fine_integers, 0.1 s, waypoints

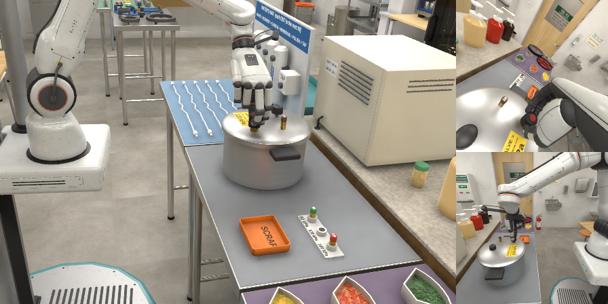R 621 7 222, 2 1 -100, 13 -99 0, 26, tips 19 40 176, 33 87 178, 8 88 178, -15 61 79, -31 59 72. Base. Camera 333 -1186 735, 15 87 -46, 99 -15 5
62062,718,22183,-31289,-2010,-342,2634,1948,3963,17641,3326,8670,17771,842,8783,17795,-1472,6073,7921,-3145,5947,7194,0,0,0

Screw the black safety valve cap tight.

61935,784,22081,-30455,7499,-75,1235,2248,6363,16941,3164,7704,17465,807,7563,17305,-1425,6050,7961,-3081,5940,7196,-3,3,1
